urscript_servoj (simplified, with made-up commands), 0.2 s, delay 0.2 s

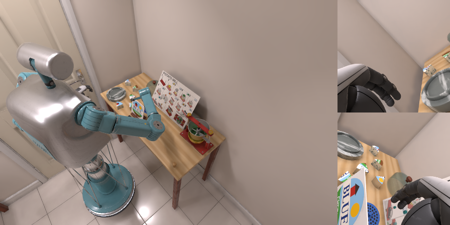R joints 48 43 -59 104 48 -58 18, 487 -148 214, 2 2 -100, 81 59 3, 88, tips 15 -5 124, 24 98 125, 6 98 125. L joints -32 15 7 126 -6 -29 25, 361 329 160, 48 7 -88, -87 -13 -48, 41, tips 15 -19 125, 24 -75 125, 7 -75 126. Torso joints 452. Base. Camera -248 -805 1211, 56 35 -75, 53 -85 0
right: servoj([0.8303, 0.7465, -1.0281, 1.8227, 0.8383, -1.0087, 0.3143])
right: rq_move(22)
right: set_thumb([0.015, -0.005, 0.124])
right: set_index([0.024, 0.098, 0.125])
right: set_middle([0.006, 0.098, 0.125])
left: servoj([-0.5504, 0.2631, 0.1274, 2.1957, -0.1020, -0.5068, 0.4315])
left: rq_move(146)
left: set_thumb([0.015, -0.019, 0.125])
left: set_index([0.024, -0.075, 0.125])
left: set_middle([0.007, -0.075, 0.126])
set_torso([0.452])
set_base([0.000, 0.000, 0.0000])

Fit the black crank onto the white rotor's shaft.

right: servoj([0.8612, 0.7025, -1.0564, 1.8599, 0.8892, -1.0350, 0.2360])
right: set_thumb([0.015, -0.004, 0.124])
left: set_index([0.023, -0.074, 0.125])
